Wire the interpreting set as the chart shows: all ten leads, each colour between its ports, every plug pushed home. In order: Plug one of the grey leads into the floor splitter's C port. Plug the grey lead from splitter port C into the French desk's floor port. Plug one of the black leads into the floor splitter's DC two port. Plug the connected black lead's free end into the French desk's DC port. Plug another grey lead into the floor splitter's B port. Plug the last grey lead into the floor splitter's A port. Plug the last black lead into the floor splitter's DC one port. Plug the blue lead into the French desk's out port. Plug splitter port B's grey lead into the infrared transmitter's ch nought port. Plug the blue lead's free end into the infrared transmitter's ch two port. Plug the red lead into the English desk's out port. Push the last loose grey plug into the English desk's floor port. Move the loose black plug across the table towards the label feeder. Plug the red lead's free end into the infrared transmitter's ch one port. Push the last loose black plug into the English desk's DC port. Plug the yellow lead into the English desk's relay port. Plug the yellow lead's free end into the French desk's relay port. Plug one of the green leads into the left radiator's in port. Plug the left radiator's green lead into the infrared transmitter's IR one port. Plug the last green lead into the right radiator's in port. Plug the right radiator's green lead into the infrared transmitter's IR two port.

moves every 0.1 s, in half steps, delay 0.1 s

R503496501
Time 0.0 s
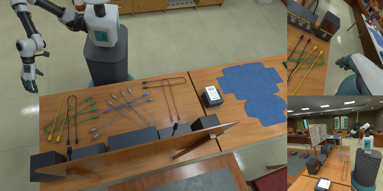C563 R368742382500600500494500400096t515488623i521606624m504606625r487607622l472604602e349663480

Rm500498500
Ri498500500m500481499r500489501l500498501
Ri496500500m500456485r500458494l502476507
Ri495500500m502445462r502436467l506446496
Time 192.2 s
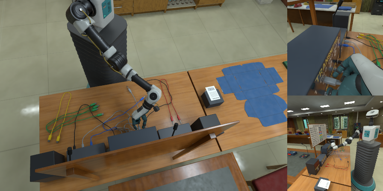C563 R518767326513581443402500478014t515526624i515568626m506543574r490540565l478540559e481725416

R492454536l501499501
R486446558
R481446581500498500500
R475452600500492500500
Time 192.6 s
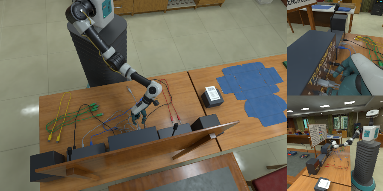C563 R515757337514581443403500477014t515526624i515568626m506543574r490540566l479539560e477733421

R477466599500484500500
R479486582498472501500
R486504558498462501500
R492518539498458501500
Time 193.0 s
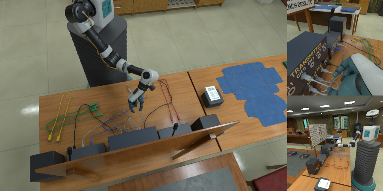C563 R512755351522581446407500462014t515526624i515568626m506543574r490540566l479539560e469745434

R496522530500458500500
R496522523500458500500
R496522523499458498500
R498522522497458499500
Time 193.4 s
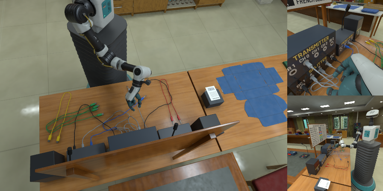C563 R512760356537581454421500438014t515526624i515568626m506543574r490540566l479539560e459752442

R498522522497458499500
R498522522500458500500
R498522522500456500500
R498524522499456498500
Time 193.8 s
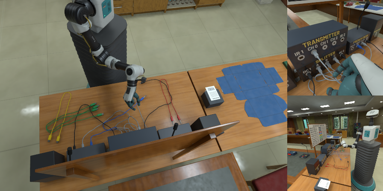C563 R512765360549581467445500417014t515526624i515568626m506543574r490540566l479539560e448757446

R498522522499458498500
R498524522499458498500
R500522521499458498500
R500524521500458500500
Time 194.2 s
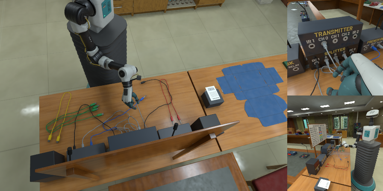C563 R512770364557580482469500405014t515526624i515568626m506543574r490540566l479539560e437759447

R500522521500458500500
R500522521499458498500
R500522521501458497500
R500522521501458497500
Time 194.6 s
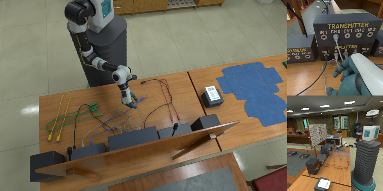C563 R513774368560580496493500400014t515526624i515568626m506543574r490540566l479539560e426760445

R502522520500456500500
R502524520500456500500
R503522519500456500500
R502524520499458498500
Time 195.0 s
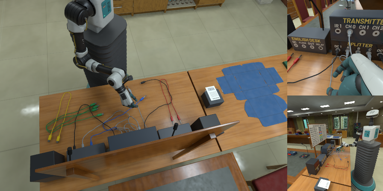C563 R513779372559580513521500402014t515526624i515568626m506543574r490540566l479539560e417758439

R503522519499458498500
R502524520502458499500
R503522519502458499500
R503524519502456499500
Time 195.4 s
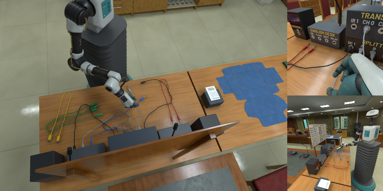C563 R513784376554579529547500412014t515526624i515568626m506543574r490540566l479539560e411755432

R503522519500458500500
R505520518500462500500
R504516516500468500500
R502512512500474500500
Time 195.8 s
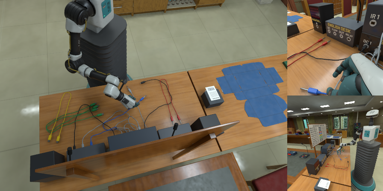C563 R513789380544579543569500428014t515526624i515568626m506543574r490540566l479539560e410753426

R502504508499484498500
hold
hold
hold
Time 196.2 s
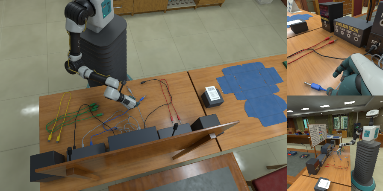C563 R513789381543579544573499431014t515526624i515568626m506543574r490540566l479539560e410752424

hold
R501500502
R501500502501500502500
R501500502
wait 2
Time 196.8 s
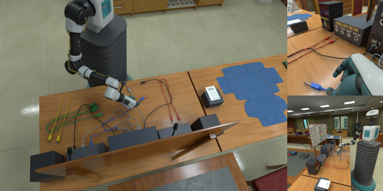C563 R513790381542579545573500431014t515526624i515568626m506543574r490540566l479539560e410752424

R513508516
R525520530
R541536546500502500500
R546542550
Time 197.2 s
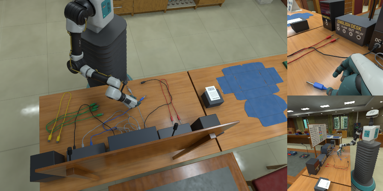C563 R518795386542579545572500431014t515526624i515568626m506543574r490540566l479539560e415755430

R538548545500504500500
R525548530
R509544513
R505534504
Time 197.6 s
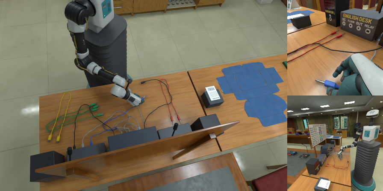C563 R522803391543579544571500430014t515526624i515568626m506543574r490540566l479539560e422758438

R501520502
hold
hold
Rt500504500i501494500
hold
